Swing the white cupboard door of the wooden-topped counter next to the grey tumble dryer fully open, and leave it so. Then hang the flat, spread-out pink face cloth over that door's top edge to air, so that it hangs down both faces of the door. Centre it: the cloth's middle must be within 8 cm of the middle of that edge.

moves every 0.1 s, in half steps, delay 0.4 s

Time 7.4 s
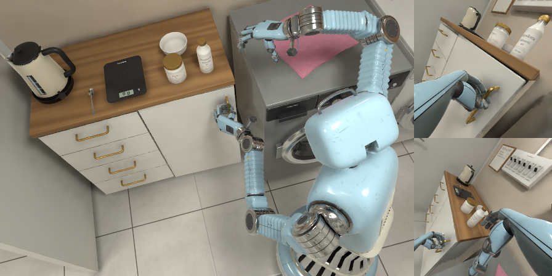C561 R516724455500600500415500552108t516523626i525655627m507655627r489656622l472656603e613714454 L484804451532536587594494468000t515420624i524411626m507401627r489400622l472406606e510800326

L480498392496506499500e468482388
L473498395496506501500e464470389
L467498396498506502500e470460389
R500500498 L460498399498506500500e472450391
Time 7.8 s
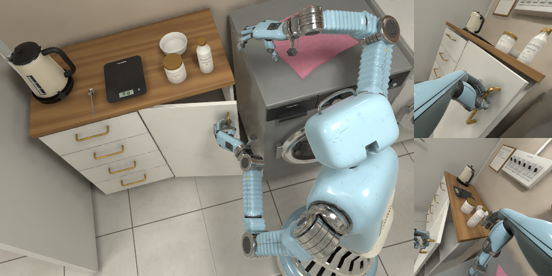C561 R516724455500600500415500552108t516523626i525655627m507655627r489656622l472656603e613714454 L483804430535538585593494464000t515420625i524412626m507402627r489401622l472406606e506803307

L454498400496506499500t502491496e473440395
L449498403496506501500m499502499e476430402
L444498408498506502500e478422410
L439498411498506500500
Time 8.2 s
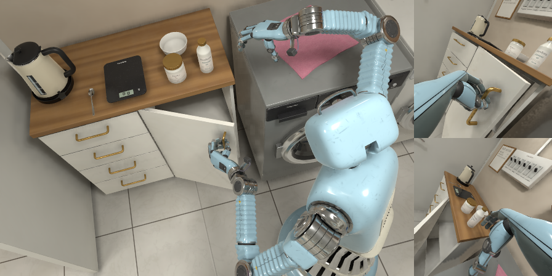C561 R516724455500600500415500552108t516523626i525655627m507655627r489656622l472656603e613713454 L477804407538541583592494461000t515420624i524412626m507403626r489400622l472406606e500797283

L433498414496504501500
L428498419496504501500
L423500424496504501500
L420500428496504501500
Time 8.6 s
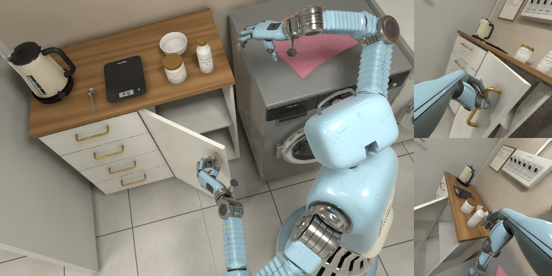C561 R516724455500600500415500552108t516523626i525655627m507655627r489656622l472656603e613714454 L466804386541543580590494457000t515419624i524411626m506403627r489399622l472406606e495783261

R502498500 L415498433496504501500
L408500438494504501500r500505498
L403500441494504501500
R500500498 L401498445494502501500e466454528
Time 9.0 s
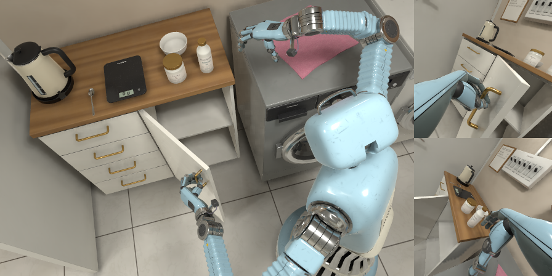C561 R516724455500600500415500552108t516523626i525655627m507655627r489656622l472656603e613714454 L452804371544545578588494454000t515418624i524411626m506403627r489399623l472406606e491765250

L398498450493502503500r500505498
L398500458495502503500
L400500467496502501500r500504498
L411500473494502501500
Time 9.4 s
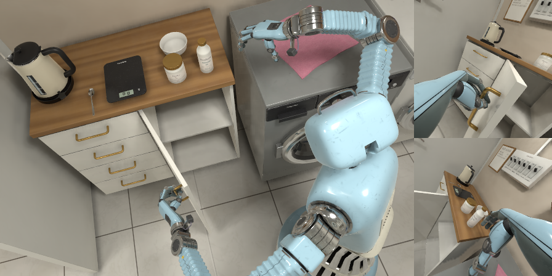C561 R516724455500600500415500552108t516523626i525655627m507655627r489656622l472656603e613714454 L430804357547547575586494449000t515418624i524411626m506403627r489398623l472406606e483749252

L426500480493500503500r500504499
L444500485r500504499
L456500488496498501500
L467502490496498501500
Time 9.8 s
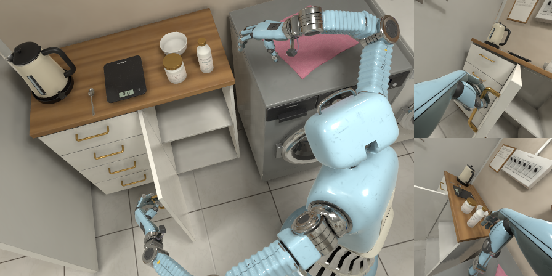C561 R516724455500600500415500552108t516523626i525655627m507655627r489656622l472656603e613714454 L411804351549548573584494447000t515417623i524411626m506402628r488398622l472406606e476747262

hold
L494502491
hold
hold
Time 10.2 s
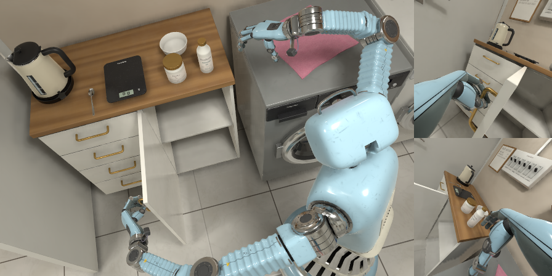C561 R516724455500600500415500552108t516523626i525655627m507655627r489656622l472656603e613714454 L398804349550550571583494445000t515417623i524411626m506401628r488397622l472406606e471751274

R516508513500508500500t500502500i500499500r500496500l500497502 Lt501497499i499503499m500502499r500502500
R529518528500516500500t500505501i500496501m500498500r500494500l500497503e567442456 Lt500499500i500501500m500499500r500500501
R537524531500520500500t500507501i500489500m500489500r500491500l500496502 Lt500501501i500498500m500498500r500497500l500498500
R540524536502522500500i500489500m500488500r500494500l500493501 L497502495t500503501i500496500m500497499r500495500l500495500
R545528541502524500500t500506501i500489499m500488500r500489500l500488500 Lt500511502i500486500m499493498r500490499l500484500
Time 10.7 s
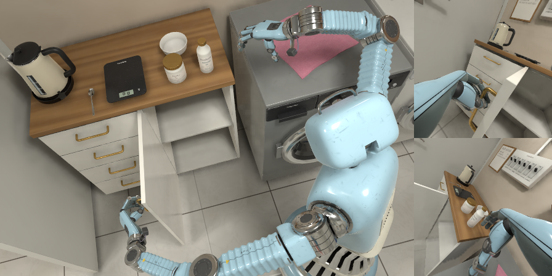C561 R516724455500600500415500552108t516523626i525655627m507655627r489656622l472656603e613714454 L397804349550550571584494446000t515417623i524411626m506401628r488397622l472406606e470751277

R550530548500526502500t500513500i500495500m500494500r500494500l500495499 L498502498t501515503i501481501m500492498r500491500l500483501
R553532551500528502500t500512500i500489500m500488500r500488500l500490499 L500502502t501512502i501482500m500489498l501487500
R556532549500528500500t500510498i500493500m500494500r500494500l500494500 Lt501505501i500487500m501493499l501491499
R558534548500526500500t500506499i500488500m500489500r500488500l500489500 Lt501502501i499495500m500498500
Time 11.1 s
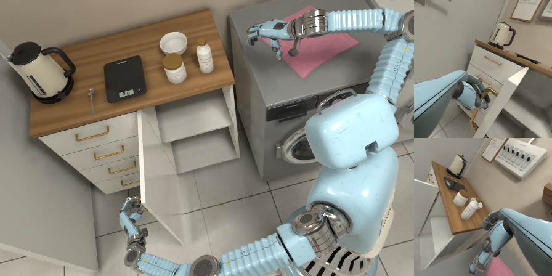C561 R523729462501600500423500563099t516529627i525645628m507645627r489647622l472649607e627697441 L396804348549551571584494446001t515419625i525408627m506396630r488394622l472404606e470751276

R559534546500526500500t500510500i500494500m500494500r500494500l500494500 Lt500503499i499503500m500504500r500502500l500500499
R559532542502524500500t500512500i500495500m500495500r500495500l500495500 L498498489t501503498i500501500m500501500r500498500l500498500
R560532538502522498500t500506500i500495500m500495500r500495500l500495500e515498485 L491494472500498500500t501499497i500502500m500501500r500501500l500501500
R560532536500522498500t500505500i500495500m500495500r500495500l500495500e518506491 L491490453500494500500t500501500i500497500m500497500r500497500l500497500
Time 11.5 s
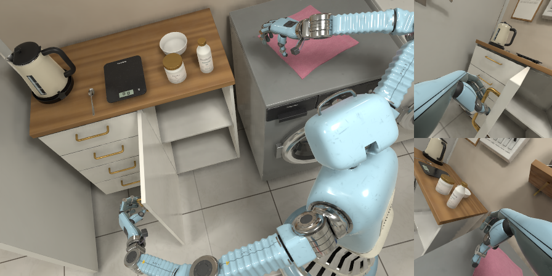C561 R532736472500600500435500576077t516540628i525634627m506634627r489635622l472637606e633689431 L396804347549551571584494447030t516433627i526388627m506386627r488386622l472387607e470751276

R561532534500520500500t500505500i500495500m500495500r500495500l500495500 L491486441500492500500t500501500i500499500m500499500r500499500l500499500
R561530530500518500500i500496500m500496500r500496500e516500483 L499482429500488500500t500505501i500496500m500496500r500496500l500496500
R564530526500518498500t500502500i500498500m500499500e521508486 L510476416500482500500t500501500i500499500m500499500r500499500l500499500
R568530527500516498500t500507500i500495500m500497500e517504483 L528468416500480500500t500503500i500497500m500497500r500497500l500497500
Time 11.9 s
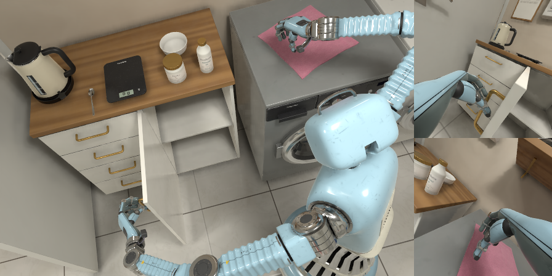C561 R547744483500600500453500588055t516553628i525625627m506626627r489626622l472628606e637686425 L395803345549551571584494446033t516436627i525387627m506386627r488385622l473383606e470751276

R570530526500516498500t500502500i500498500m500499500e514496478 L547464421500482500500t500501500m500499500r500499500l500499500
R569528523502516500500t500505500i500496500m500497500 L563464435500484500500t500503500i500497500m500497500r500497500l500497500
R567528523502514500500t500497500i500502500m501500500 L576466451500486500500t500502500i500499500m500499500r501499500l500499500
R557526521500512498500m500501500 L571472467500490500500t500503500i500498500m500498500r501498500l500498500
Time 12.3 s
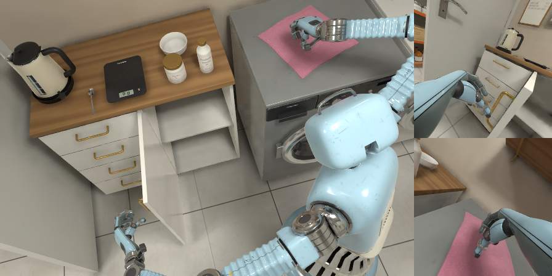C561 R561751490500600500466500594046t516558628i525620627m506621627r489621622l472623606e641687421 L394800330541551575589494455038t516438627i525384627m506383627r488383622l473380606e475746264

R546520517500512498500m500501500 L557478478502496498500
R526512511 L535488488502498498500r500499500
hold
R502500500
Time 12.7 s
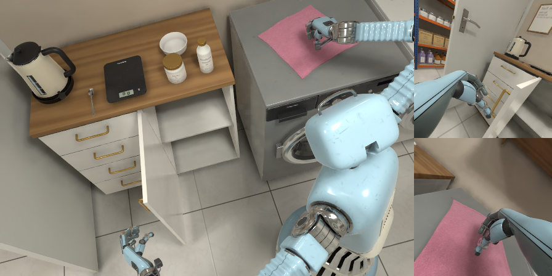C561 R576758495499600500476499597039t516562628i525616627m507618627r489620622l472623606e644686417 L407792316530552580595494468042t516440627i525381627m506381627r488380622l472378606e488730244

hold
hold
R507514495
R514538488500496500500
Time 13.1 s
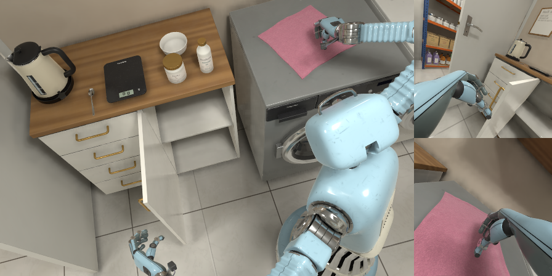C561 R583761498500600500481500598044t516559628i525619627m507619627r489620622l472623606e644686416 L415789312527552581596494472045t516441627i525380627m506380627r489379622l472377606e494722241

R516550489500494500500
R509546496
R502538498
R500530498
